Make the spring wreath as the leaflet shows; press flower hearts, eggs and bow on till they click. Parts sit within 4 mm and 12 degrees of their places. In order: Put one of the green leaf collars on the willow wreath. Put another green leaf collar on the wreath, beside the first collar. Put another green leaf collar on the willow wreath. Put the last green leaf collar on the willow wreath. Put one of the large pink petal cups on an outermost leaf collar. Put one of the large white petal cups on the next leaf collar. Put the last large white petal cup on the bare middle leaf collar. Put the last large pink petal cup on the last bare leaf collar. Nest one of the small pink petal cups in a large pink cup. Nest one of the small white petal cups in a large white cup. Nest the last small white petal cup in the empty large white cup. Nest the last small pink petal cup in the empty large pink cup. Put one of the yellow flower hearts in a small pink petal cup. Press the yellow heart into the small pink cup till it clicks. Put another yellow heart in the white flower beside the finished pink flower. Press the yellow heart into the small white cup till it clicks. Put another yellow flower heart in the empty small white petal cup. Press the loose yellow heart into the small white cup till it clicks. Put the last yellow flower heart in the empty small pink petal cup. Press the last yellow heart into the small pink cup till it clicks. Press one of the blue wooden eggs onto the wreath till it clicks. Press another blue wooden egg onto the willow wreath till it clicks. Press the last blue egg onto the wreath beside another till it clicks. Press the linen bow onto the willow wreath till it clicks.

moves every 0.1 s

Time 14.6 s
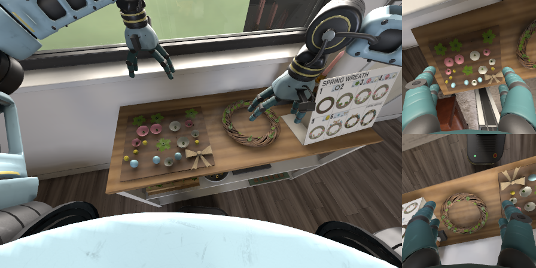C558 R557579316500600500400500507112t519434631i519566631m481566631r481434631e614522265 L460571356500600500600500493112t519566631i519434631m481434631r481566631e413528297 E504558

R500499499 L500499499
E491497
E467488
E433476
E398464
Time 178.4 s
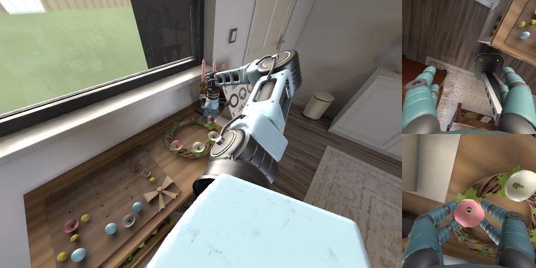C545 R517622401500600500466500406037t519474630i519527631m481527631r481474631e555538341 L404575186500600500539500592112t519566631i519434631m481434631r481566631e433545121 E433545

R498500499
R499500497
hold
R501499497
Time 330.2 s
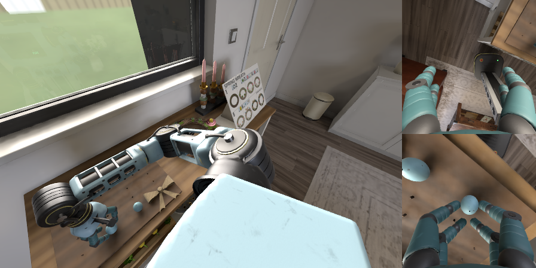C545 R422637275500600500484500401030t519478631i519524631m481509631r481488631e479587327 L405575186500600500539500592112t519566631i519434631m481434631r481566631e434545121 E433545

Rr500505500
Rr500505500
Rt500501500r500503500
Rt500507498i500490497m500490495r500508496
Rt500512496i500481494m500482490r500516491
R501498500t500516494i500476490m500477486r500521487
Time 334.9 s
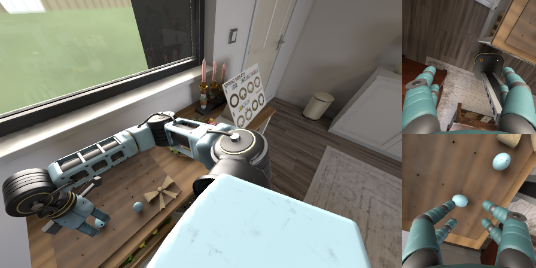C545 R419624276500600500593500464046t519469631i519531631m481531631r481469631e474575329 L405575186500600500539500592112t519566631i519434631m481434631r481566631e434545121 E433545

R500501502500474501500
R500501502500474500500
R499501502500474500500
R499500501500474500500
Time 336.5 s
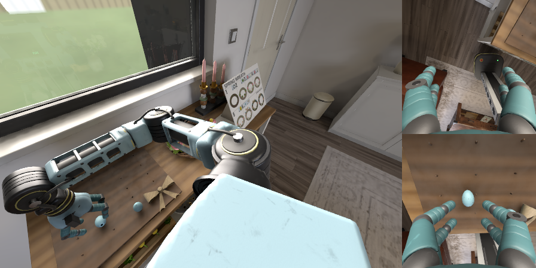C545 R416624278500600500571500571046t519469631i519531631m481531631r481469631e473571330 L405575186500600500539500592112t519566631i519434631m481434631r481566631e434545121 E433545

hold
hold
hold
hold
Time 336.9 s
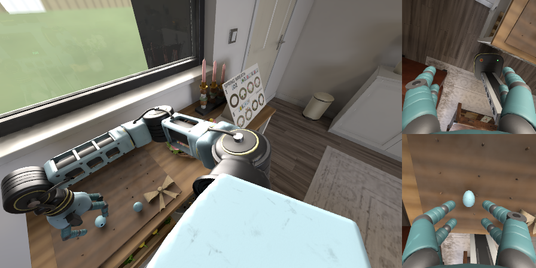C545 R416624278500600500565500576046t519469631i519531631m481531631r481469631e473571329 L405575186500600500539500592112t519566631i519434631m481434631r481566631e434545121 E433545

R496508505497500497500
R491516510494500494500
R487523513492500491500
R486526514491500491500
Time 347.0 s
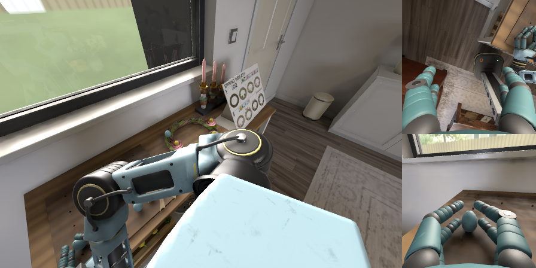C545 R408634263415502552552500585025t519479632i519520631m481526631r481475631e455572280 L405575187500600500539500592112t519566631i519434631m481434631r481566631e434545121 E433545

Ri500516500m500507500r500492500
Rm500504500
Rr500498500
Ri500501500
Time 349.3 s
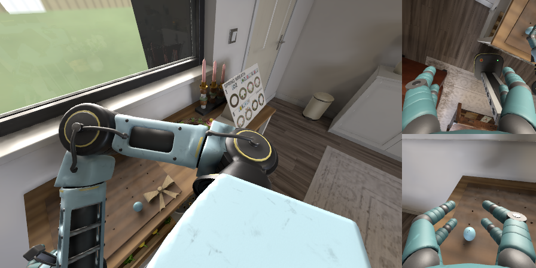C545 R406618264424545547552500585046t519469631i519531631m481531631r481469631e454548297 L405575187500600500539500592112t519566631i519434631m481434631r481566631e434545121 E433545

R497497503488500480500
R497497503488500480500
R497497503488500481500
R497498503487500480500
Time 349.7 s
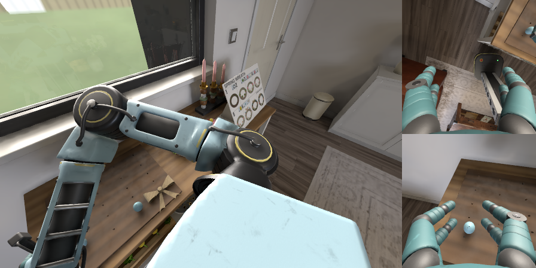C545 R405618264436566540553499585046t519469631i519531631m481531631r481469631e457544306 L405575187500600500539500592112t519566631i519434631m481434631r481566631e434545121 E433545

R497498503487500480500
R497499503487500480500
R497499503487500480500
R497499503487500481500
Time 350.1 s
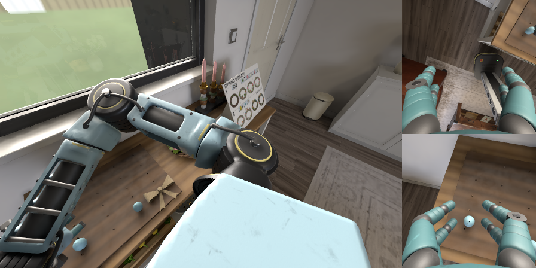C545 R404618265453583530553499585046t519469631i519531631m481531631r481469631e459544312 L405575186500600500539500592112t519566631i519434631m481434631r481566631e434545121 E433545

R497499503487499481500
R497500503487499481500
R497500503487499480500
R498501503487500480500
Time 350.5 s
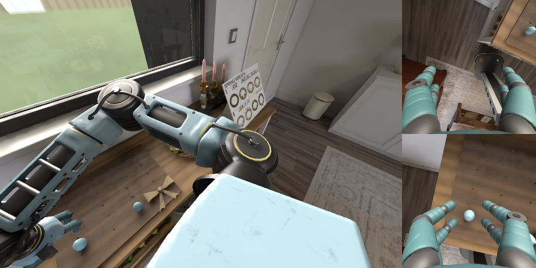C545 R403619265472594517552500585046t519469631i519531631m481531631r481469631e461546316 L405575186500600500539500592112t519566631i519434631m481434631r481566631e434545121 E433545

R498500502487500480500
R499501502487500480500
R498501502488500480500
R499502502490500484500
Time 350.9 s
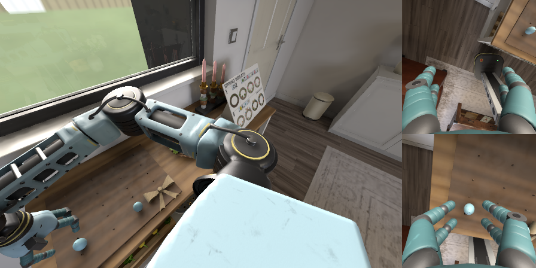C545 R403619266494600504552500585046t519469631i519531631m481531631r481469631e461550316 L405575186500600500539500592112t519566631i519434631m481434631r481566631e434545121 E433545

hold
hold
R501499501499500499500
hold
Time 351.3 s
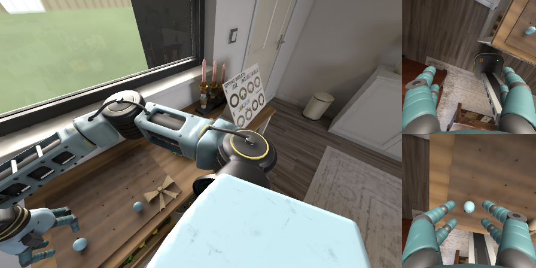C545 R403620266500600500552500585046t519469631i519531631m481531631r481469631e460552315 L405575186500600500539500592112t519566631i519434631m481434631r481566631e434545121 E433545

hold
hold
R502500499500508500500
R503500497500515500500
R503500496500522500500
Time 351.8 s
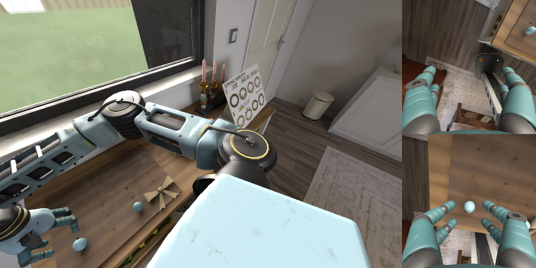C545 R403620265500600500557500582046t519469631i519531631m481531631r481469631e460552315 L405575186500600500539500592112t519566631i519434631m481434631r481566631e434545121 E433545

R503501495500524500500
R502501496500525500500
R502502496500525500500
R502503497500525500500
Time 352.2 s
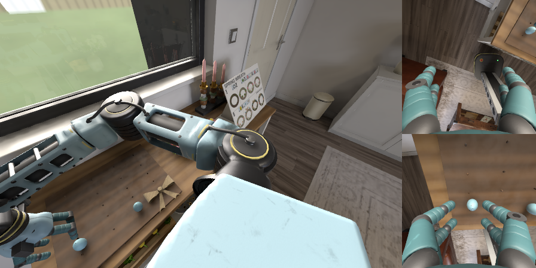C545 R403620264500600500577500564046t519469631i519531631m481531631r481469631e460552314 L405575186500600500539500592112t519566631i519434631m481434631r481566631e434545121 E433545

R503503497500525501500
R503503497500525501500
R503503497500525500500
R502504497500524500500
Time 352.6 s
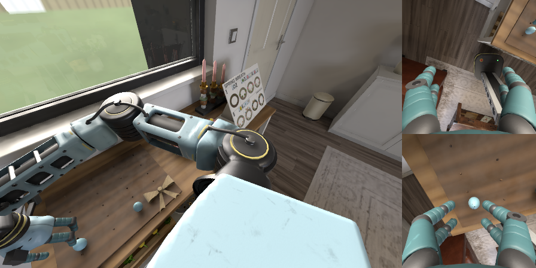C545 R404621263500600500591500540046t519469631i519531631m481531631r481469631e459552314 L405575186500600500539500592112t519566631i519434631m481434631r481566631e434545121 E433545

R502504498500524500500
R502504498500525500500
R502504498500525500500
R502504497499525500500
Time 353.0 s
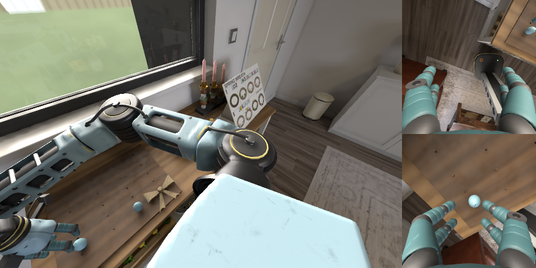C545 R404623262500600500599500514046t519469631i519531631m481531631r481469631e459553313 L405575186500600500539500592112t519566631i519434631m481434631r481566631e434545121 E433545

R502504497499525500500
R502503497500525500500
R502503498500525500500e498499497
R502503498500524500500
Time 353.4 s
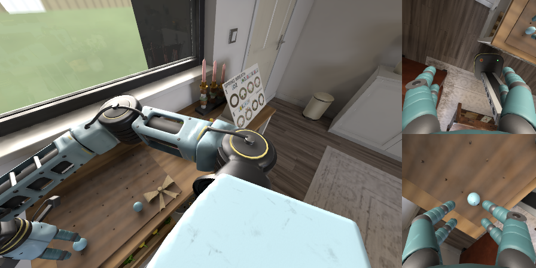C545 R404624261500600500599500487046t519469631i519531631m481531631r481469631e459554312 L405575186500600500539500592112t519566631i519434631m481434631r481566631e434545121 E433545

R502504498500524500500
R502504498500525500500
R502504498500525500500
R502504498500523501500
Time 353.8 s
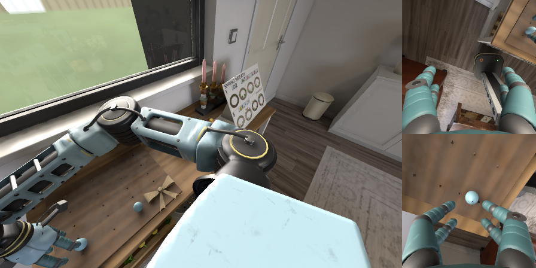C545 R404626260500600500592500460046t519469631i519531631m481531631r481469631e458554312 L405575186500600500539500592112t519566631i519434631m481434631r481566631e434545121 E433545

R502504498500520501500
R502503498500514500500
R502501499
hold
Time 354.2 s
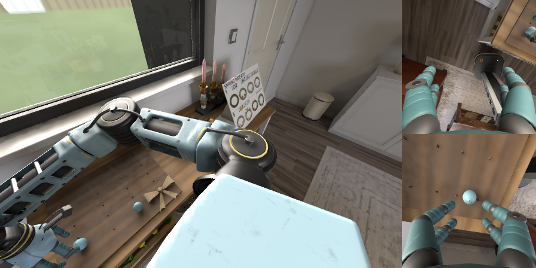C545 R404627259500600500583500444046t519469631i519531631m481531631r481469631e458554311 L405575186500600500539500592112t519566631i519434631m481434631r481566631e434545121 E433545

hold
hold
R502507500
R502515500
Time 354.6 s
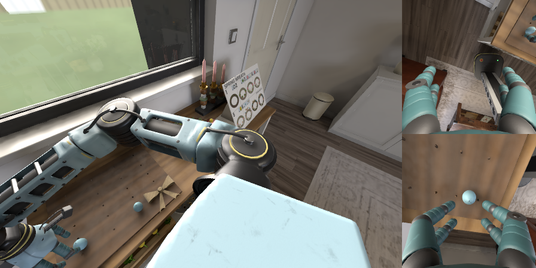C545 R404628259500600500583500444046t519469631i519531631m481531631r481469631e458555311 L405575186500600500539500592112t519566631i519434631m481434631r481566631e434545121 E433545

R502522500
R501524501
R501521501500500501500
R501516500
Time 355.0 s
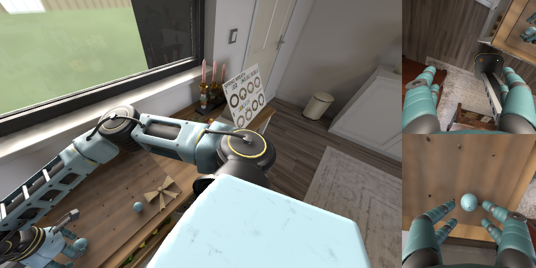C545 R405635259500600500583500444046t519469631i519531631m481531631r481469631e458558310 L405575186500600500539500592112t519566631i519434631m481434631r481566631e434545121 E433545

R501509500
R501504501
hold
hold
hold
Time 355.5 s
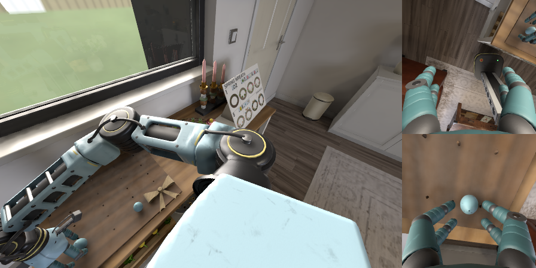C545 R404637259500600500583500444046t519469631i519531631m481531631r481469631e458559310 L405575186500600500539500592112t519566631i519434631m481434631r481566631e434545121 E433545

Rt500504500i500495500m500495500r500505500
hold
Rt500505500i500495500m500495500
Rt500504500i500495500m500495500r500505500
Rt500504500i500495500m500495500r500505500
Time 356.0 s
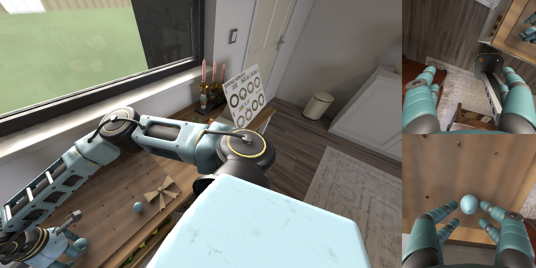C545 R404637259500600500583500444036t519474631i519526631m481526631r481474631e458559310 L405575186500600500539500592112t519566631i519434631m481434631r481566631e434545121 E433545

Rt500504500i500495500m500495500r500505500
Rt500504500i500495500m500495500r500505500
Rt500504500i500495500m500495500r500505500
Rt500502500i500499500m500495500r500505500
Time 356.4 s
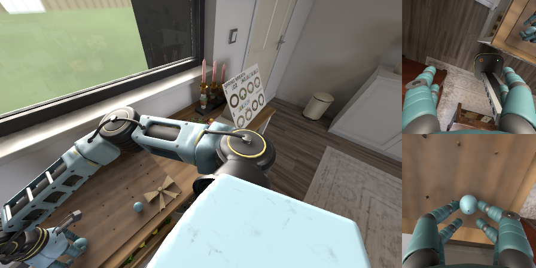C545 R404637259500600500583500444027t519478631i519521631m481520631r481480631e458559310 L405575186500600500539500592112t519566631i519434631m481434631r481566631e434545121 E433545

Rt500499500m500495500r500504500
Rm500495500r500504500
Rm500495500r500504500
Rm500495500r500504500
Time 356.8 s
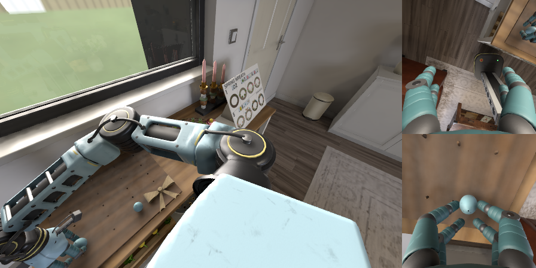C545 R404637259500600500583500444028t519477631i519522631m481514631r481485631e458559310 L405575186500600500539500592112t519566631i519434631m481434631r481566631e434545121 E433545

Rm500495500r500504500
Rm500495500r500504500
Rm500495500r500504500
Rm500495500r500504500
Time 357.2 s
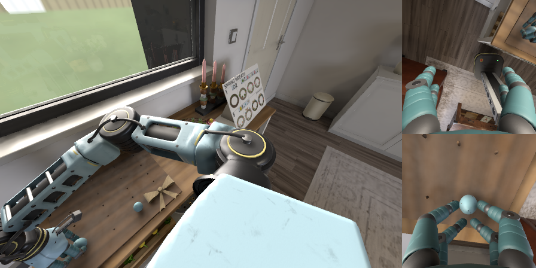C545 R404637259500600500583500444028t519477631i519521631m481509631r481489631e458559310 L405575186500600500539500592112t519566631i519434631m481434631r481566631e434545121 E433545

Rm500495500r500504500
Rr500504500
Rt500502500i500495499m500497499r500503499
Rt500508498i500486496m500489494r500511495
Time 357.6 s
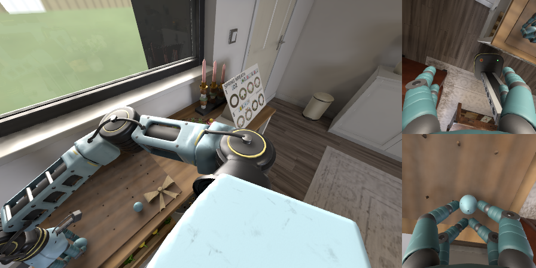C545 R404637259500600500583500444028t519477631i519521631m481506631r481492631e458559310 L405575186500600500539500592112t519566631i519434631m481434631r481566631e434545121 E433545

Rt500514495i500478491m500481488r500519489
Rt500515494i500477490m500479487r500520488
R502493500t500515495r500521488
R502486500i500477490r500520489
